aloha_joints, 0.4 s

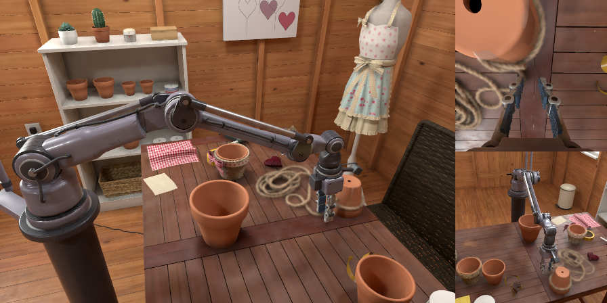R joints 48 75 113 0 84 -3, 457 -517 33, 7 -8 -99, -72 -70 1, 30. Camera -262 -607 638, 74 43 -51, 50 -86 0
[0.846, 1.306, 1.974, -0.001, 1.470, -0.046, 0.28]

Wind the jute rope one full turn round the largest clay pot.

[0.841, 1.303, 1.979, -0.002, 1.470, -0.041, 0.28]
